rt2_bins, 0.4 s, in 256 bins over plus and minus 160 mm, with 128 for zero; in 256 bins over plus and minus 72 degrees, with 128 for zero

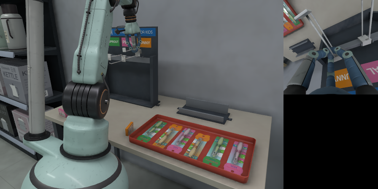R 479 178 350, 13 0 -99, 80 59 11, 0, tips 0 -5 147, 5 4 148, -6 4 147. Base. Camera -431 -480 493, 78 53 -34, 55 -83 -3

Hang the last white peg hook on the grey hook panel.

0 136 128 123 128 135 124 255 128 128 128 128 128 128 128 128 128 128 128 128
